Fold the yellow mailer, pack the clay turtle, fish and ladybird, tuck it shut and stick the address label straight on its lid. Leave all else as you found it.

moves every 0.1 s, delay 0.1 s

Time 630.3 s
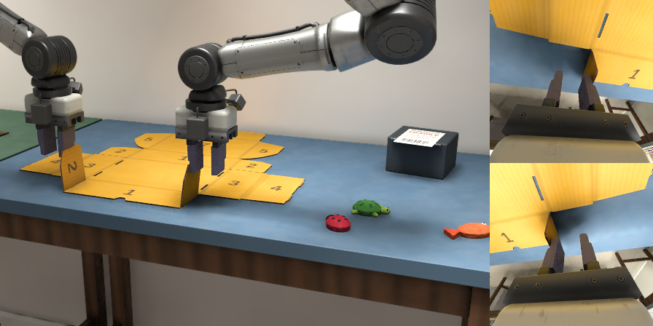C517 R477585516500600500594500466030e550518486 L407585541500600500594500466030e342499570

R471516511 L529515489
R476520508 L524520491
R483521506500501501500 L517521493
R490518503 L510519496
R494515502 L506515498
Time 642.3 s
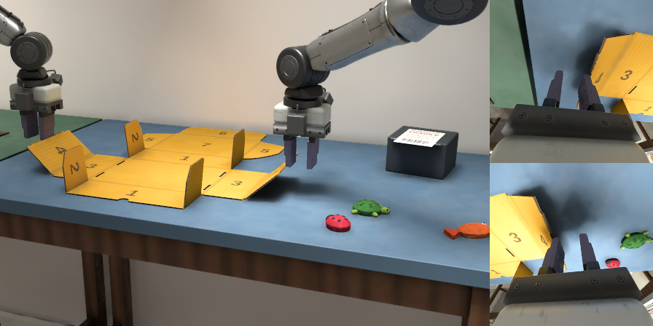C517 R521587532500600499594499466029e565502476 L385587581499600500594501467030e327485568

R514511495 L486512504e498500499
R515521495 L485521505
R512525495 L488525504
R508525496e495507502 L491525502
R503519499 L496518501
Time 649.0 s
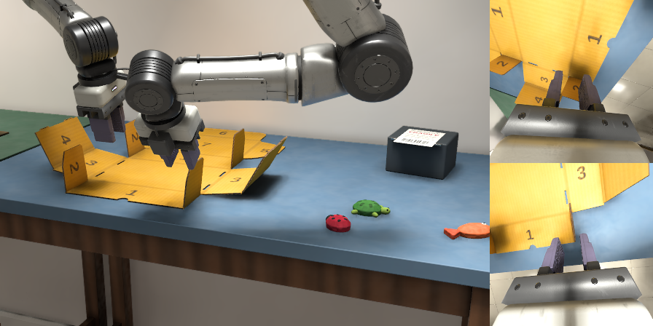C517 R469579510519582554594500467030e540530479 L433575536508597525468526409030e377496578

hold
hold
R503511505
R506521511
R507523513
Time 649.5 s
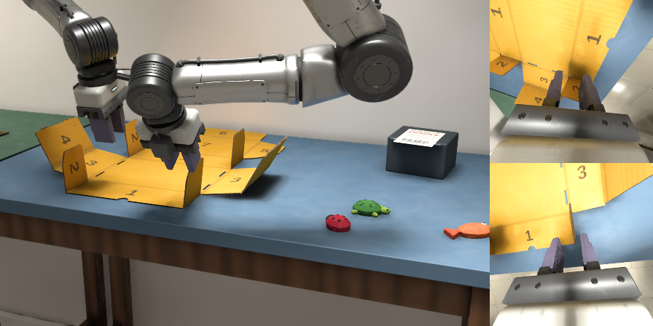C517 R469582512519582554594500467030e541530479 L433575536508597524468526409030e377496578

R505519511500499500500
R503515508e500499504
R503510506e500499505
R502505504
hold
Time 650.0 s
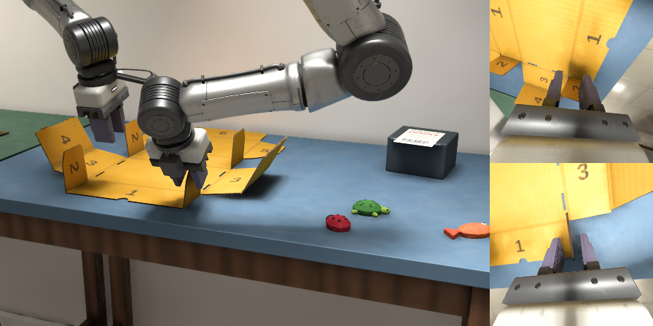C517 R472590517519582554595500467030e541530480 L433575536508597524468526409030e377496578

hold
hold
R500500500500500500470
hold
hold
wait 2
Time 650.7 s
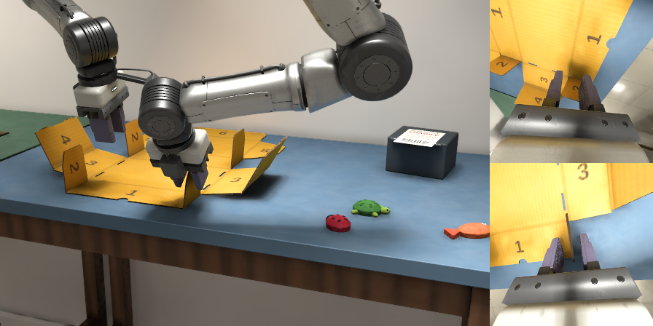C517 R472590517518582554595500468030e541530480 L433575536508597524469526409030e377496578

hold
hold
hold
hold
hold
R501498503493500502500 L500500498500500500496
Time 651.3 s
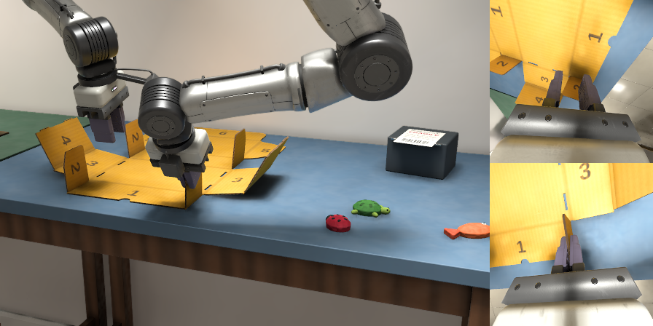C517 R471590517518582554595500468002e541530480 L433575536508597524469526409030e377496578

R502495506485500505500 L501500496
R503494508482500506500 L501500496
R503495507482501506500e508486514
R503495508482501506500 L500500498
R503496508481501506500
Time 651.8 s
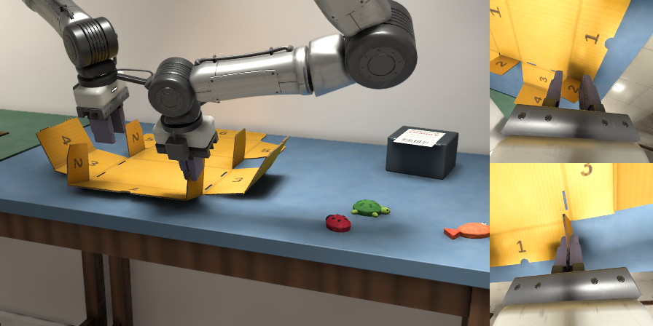C517 R472588519513592537595500468002e544525484 L433575535508597524469526409030e378497578

R503497508481500506500
R503497509481500507500
R503498509481501507500
R503499509481501506500
R503500508481500506500e498491516
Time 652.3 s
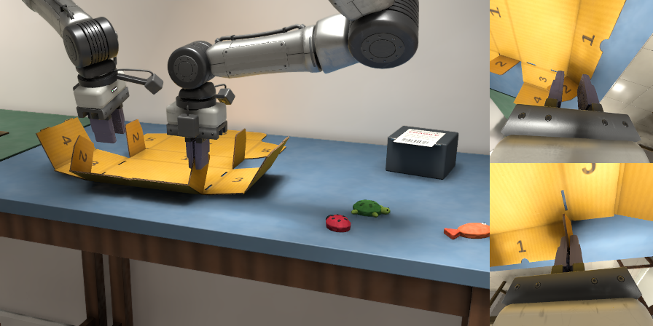C517 R474586524500600502595500468002e546519491 L433575535508597524469526409026e378497578

R503501508481500506500
R503502509481500506500
R503502509482500506500 L499500500
R503503509482500506500
R503503509482500506500
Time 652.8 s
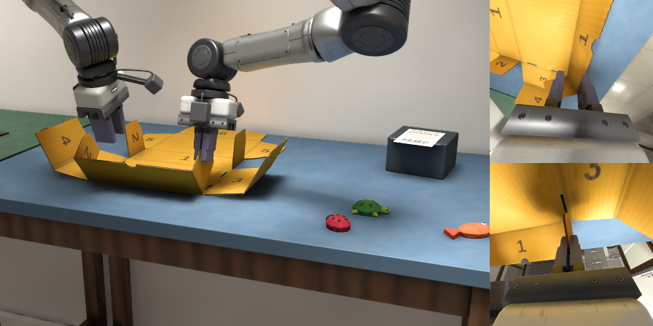C517 R476585529489594469595500468002e544516498 L433575535508597524469526409026e378497578

R503504509482500506500 L500501500
R502505508482500506500 L500503500
R502504507486500504500 L501507501
R501503504491500503500 L501511503
L502521505e491517492
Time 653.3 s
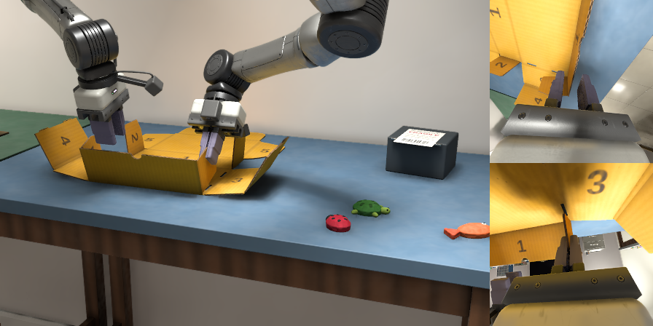C517 R477587534480579442595500468002e536518504 L433576535508597525469526409026e378497577

L502529508e489523489
L501529506
L502521505
L501511503
L500504501
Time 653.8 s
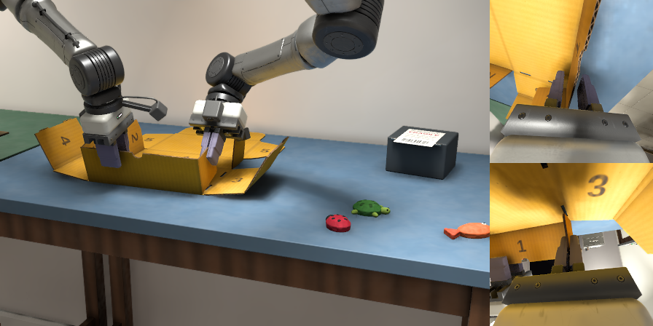C517 R477587534479577439595500468002e535519505 L434588538508597524468526409026e375505573

hold
hold
L500500500500500500474
hold
hold
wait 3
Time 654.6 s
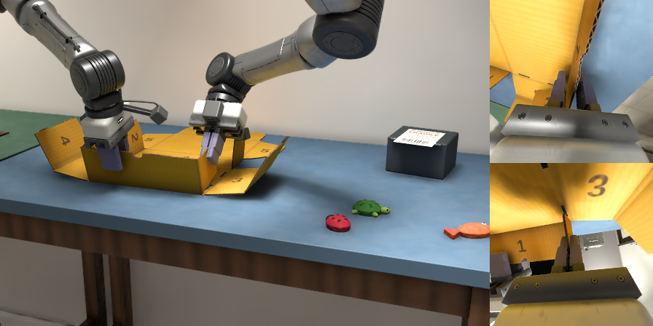C517 R478587534479577439595500468002e535519505 L434590538508597524468526409022e375506573

hold
hold
hold
hold
R500501499500500500511
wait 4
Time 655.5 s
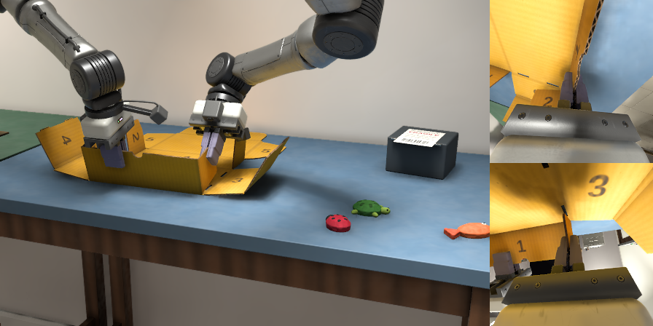C517 R477587534479577439595500468002e535519505 L434590538508597525469526409003e375506573

hold
R501495505
R504485512
R506478518
R507478519500499500500
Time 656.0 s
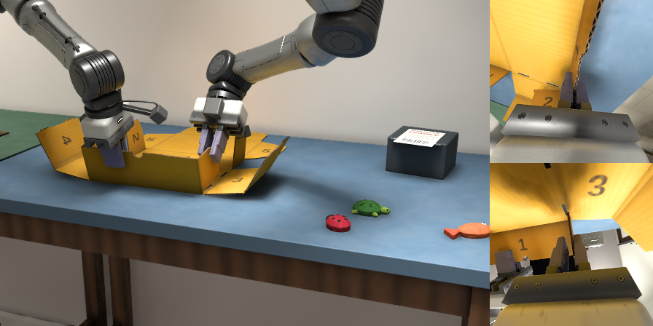C517 R478585536479576439595500468013e535518506 L434589538509596525469527409003e375506573

R506482517501497501500 L500500501496500502500
R506487514503495502500 L501500504489500504500
R505491512505492504500 L502499506484500506500
R505493511507490505500 L502499507485500506500
R504493511508488506500 L502500505488500504500
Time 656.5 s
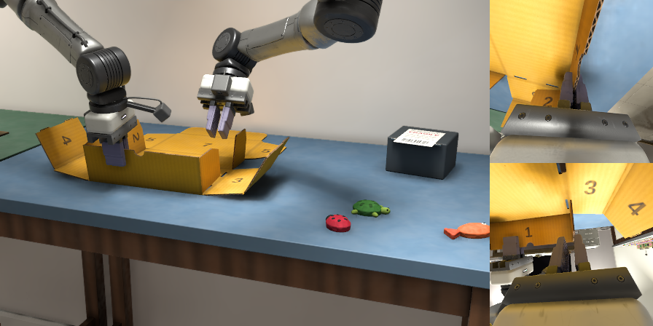C517 R481576544481578441597504474013e536513510 L435589540504599512468513406003e375503575

R504493510508487506500e504490504 L501500503492499503500
R504494509509486506500 L501500501495499502500
R504494509510485507500
R504495509510484507500
R504496510510484507500
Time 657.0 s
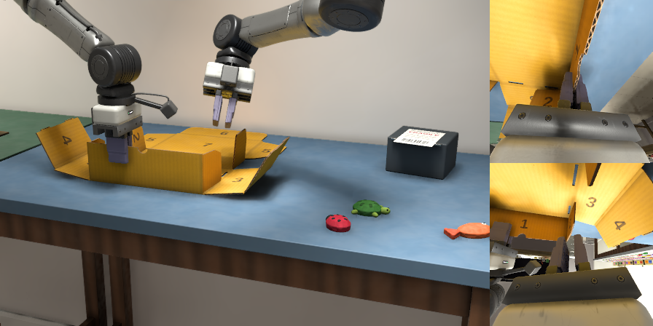C517 R483573550485585450598518500013e538509511 L435589541500600500468500405003e375500576

R504496511510484507500
R504497512509484506500
R505498513509485505500
R505499513509486504500
R506499515508486504500
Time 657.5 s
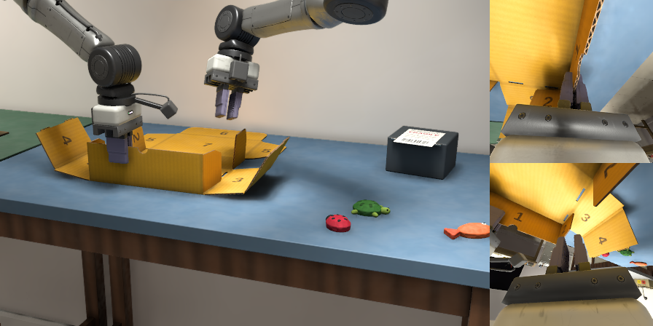C517 R486571556487591461591526532013e540506512 L435589541500600500468500405003e375500576

R506501518508485503500
R506502520508485502500
R506502521508485501500
R507503522508485502500
R507503523508484502500
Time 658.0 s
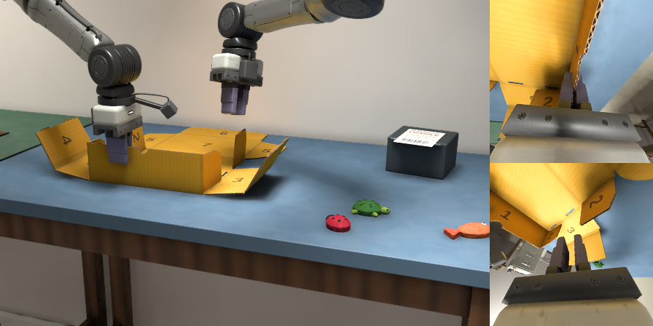C517 R489571565492596472578524558013e539504515 L435589541500600500468500405003e375500576

R507504524508483501500
R507504525508483500500e492493511
R507504526508483501500
R508504527508483501500
R507505525508483500500
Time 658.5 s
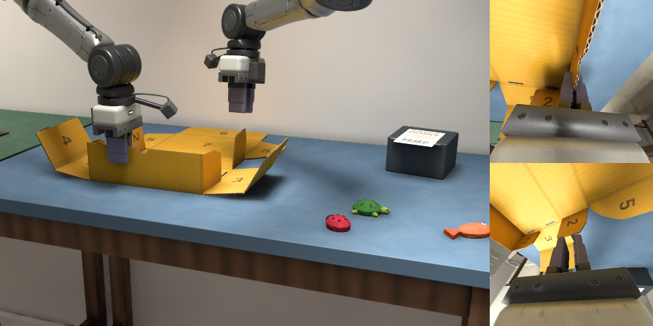C517 R493573578496599484555516582013e535502519 L435589541500600500468500405003e375500576

R507505523507485500500
R505504518505488500500
R504503513504492500500
R502502507503496500500
hold
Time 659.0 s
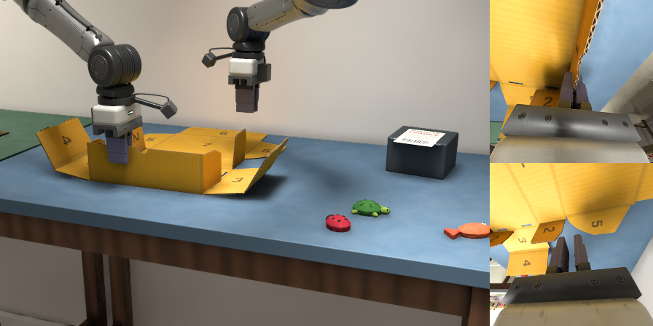C517 R496575589498600494534507594013e530501523 L435589541500600500468500405003e375500576

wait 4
L499501500
hold
hold
hold
R500510499501499499500
R499521498503499499500
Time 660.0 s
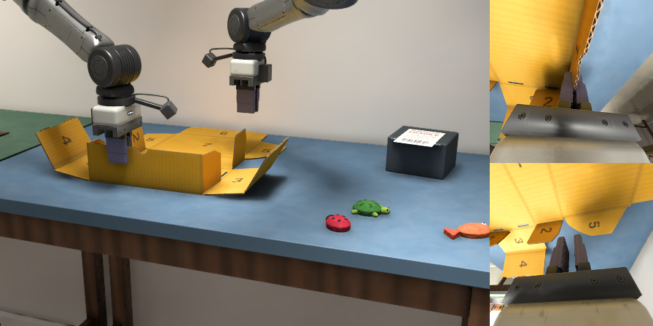C517 R496576589498600495533505594013e530501523 L435589541500600500468500405003e375500576

R498530497503500499500
R499531498503500499500
R500528499
R500522499501500500500
R499511497
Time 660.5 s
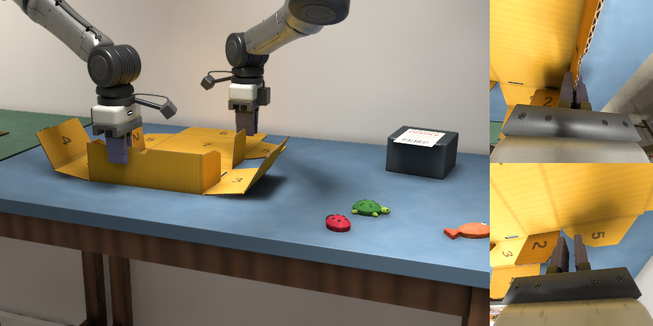C517 R496589588500600499532501595013e525508521 L435589541500600500468500405003e375500576

R498500494
R497493491e512494497
R497490490501500499500
R496487488502500499500
R495484487504500499500
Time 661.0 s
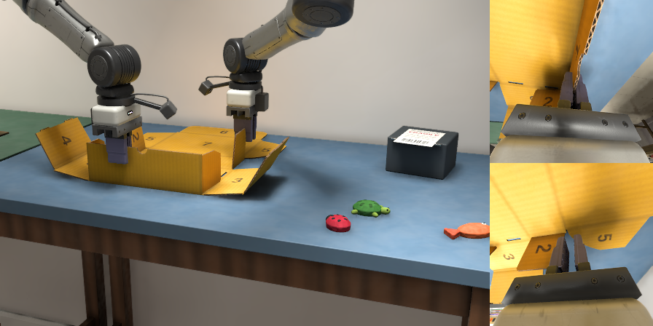C517 R495590585500600500532500595013e528508520 L435589541500600500467500405003e375500576

R495484485505500499500
R494485485506500498500
R494487484507500498500
R493489483508500498500
R493491481508500497500
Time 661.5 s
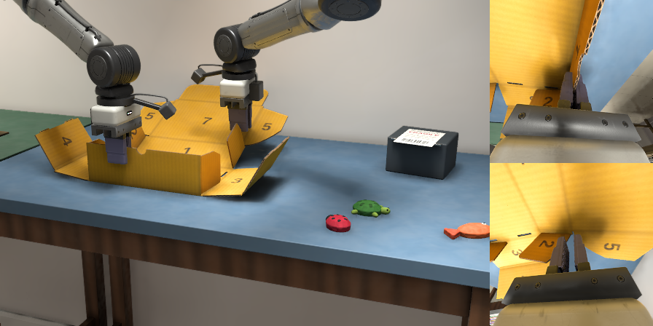C517 R492582578504599511532488594012e538505515 L435589541500600499466500406003e375500576

R493493480508500497500
R493496479506500498500
R492498478504500499500
R492501478
R492503478499500500500
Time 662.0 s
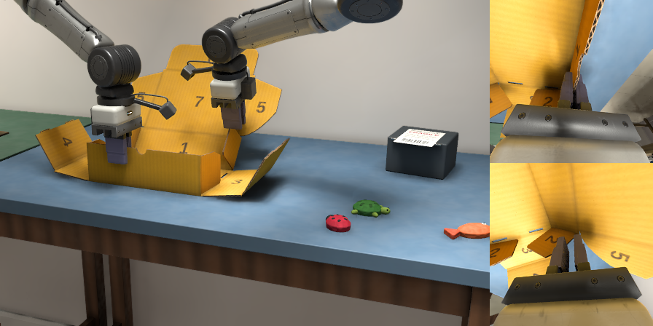C517 R489578569508597524531475592012e544505508 L435589541500600499466499406003e375500576

R493507478494500502500e501502497
R492510477490500503500
R493510479490500503500
R493509480491500503500
R494505484492500503500
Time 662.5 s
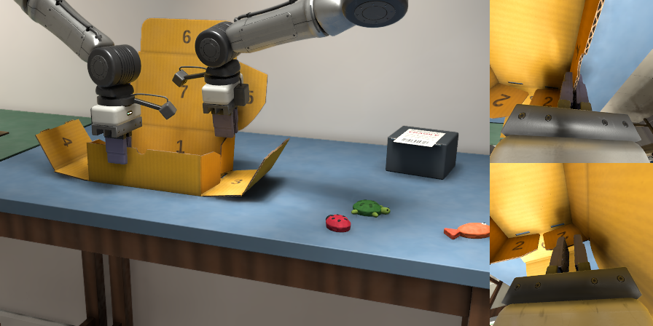C517 R485581558505599515532484593013e545507506 L435589541500600499466499406003e375500576

R495503487492500503500
R497501491494500502500
R498501494496500501500
R499501497
hold
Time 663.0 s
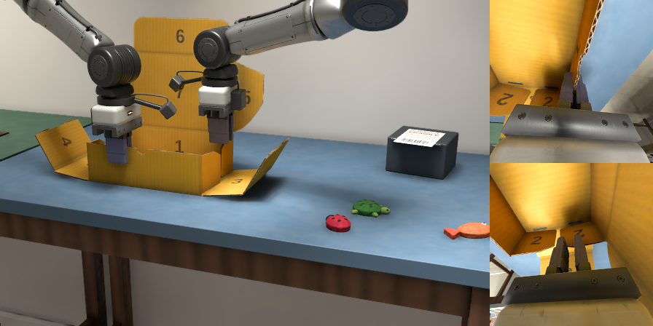C517 R483582552501600504532496595013e545508505 L435589541500600499466499406003e375500576

hold
R499501496499500500539
R497501493498500501500
R497501491498500501500
R497500491498500501500
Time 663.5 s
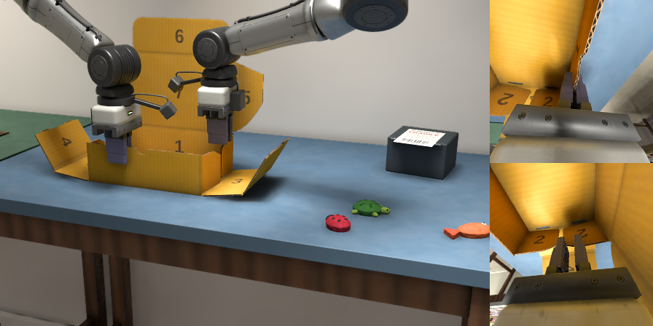C517 R482582550501600502532498595013e545508505 L435589541500600499466499406003e375500576

R497501491
R497501493498500500500
R499503496
R500505499
R501507500
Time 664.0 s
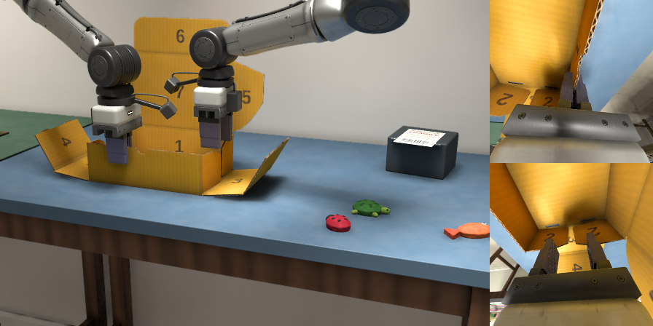C517 R481582546500600500532500595052e545509504 L435589541500600499467500406003e375500576

R501509500
hold
hold
hold
L499500500499500501540
L499500500499500501540
